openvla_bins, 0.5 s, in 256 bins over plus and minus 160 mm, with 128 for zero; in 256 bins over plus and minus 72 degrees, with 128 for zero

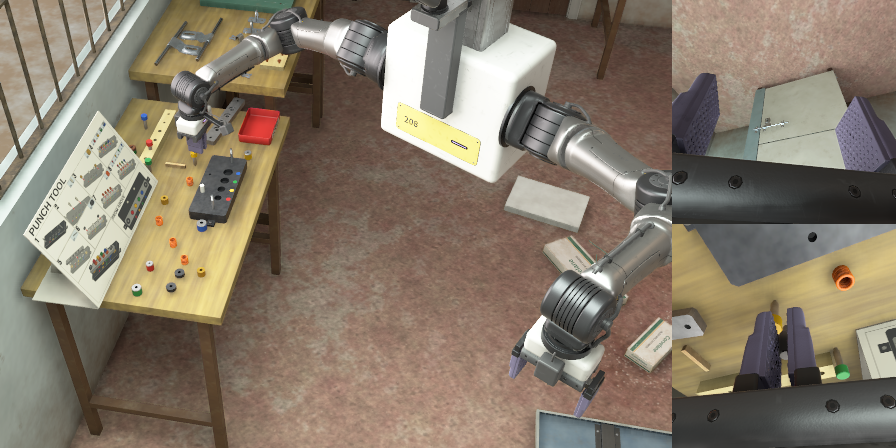R -355 -201 2118, -3 71 70, -33 65 -68, 9. L 310 231 1194, -2 72 70, 78 45 -43, 94. Base. Camera 1428, 2 -72 -70

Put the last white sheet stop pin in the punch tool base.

157 162 116 128 128 128 1 128 128 128 128 128 128 255 128 128 128
